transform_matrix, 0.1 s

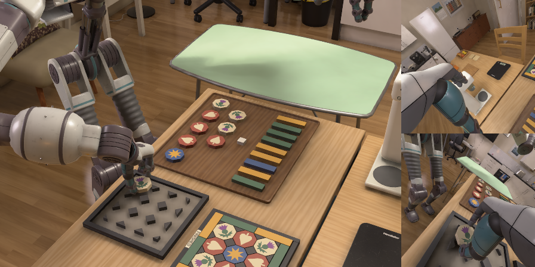R 529 -231 55, 0 1 -100, -36 93 1, 34, tips 21 21 153, 21 95 155, 9 56 78. L 740 325 499, 0 0 -100, -100 0 0, 119, tips 22 14 152, 30 -130 154, 6 -130 154. Camera 1594 -889 1135, -62 52 -59, 65 76 -1
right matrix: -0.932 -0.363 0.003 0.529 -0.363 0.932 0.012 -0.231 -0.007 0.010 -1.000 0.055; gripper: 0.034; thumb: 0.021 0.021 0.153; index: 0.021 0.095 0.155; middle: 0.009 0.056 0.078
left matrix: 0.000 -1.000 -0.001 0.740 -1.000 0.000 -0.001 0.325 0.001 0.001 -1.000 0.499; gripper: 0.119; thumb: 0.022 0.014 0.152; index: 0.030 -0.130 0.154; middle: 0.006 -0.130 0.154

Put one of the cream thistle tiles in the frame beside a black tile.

right matrix: -0.932 -0.362 0.000 0.528 -0.362 0.932 0.005 -0.231 -0.002 0.004 -1.000 0.053; gripper: 0.019; thumb: 0.022 0.031 0.152; index: 0.022 0.085 0.154
